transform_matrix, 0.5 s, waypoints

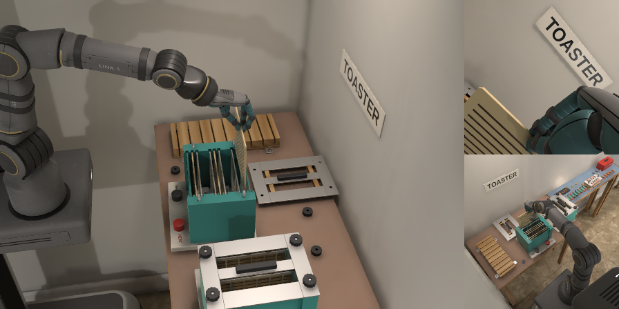R 549 -85 273, 22 -3 -98, 97 -5 22, 0, tips 13 35 104, 18 43 106, 3 44 105. Base. Camera 367 -1020 1009, 13 75 -65, 99 -17 0
matrix: 0.057 0.974 0.217 0.549 0.998 -0.051 -0.030 -0.085 -0.018 0.219 -0.976 0.273; gripper: 0.000; thumb: 0.013 0.035 0.104; index: 0.018 0.043 0.106; middle: 0.003 0.044 0.105
base: 0.000 0.000 0.000

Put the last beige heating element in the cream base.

matrix: 0.056 0.974 0.219 0.548 0.998 -0.062 0.018 -0.092 0.031 0.217 -0.976 0.265; thumb: 0.021 0.076 0.073; index: 0.014 0.012 0.083; middle: 0.005 0.029 0.095
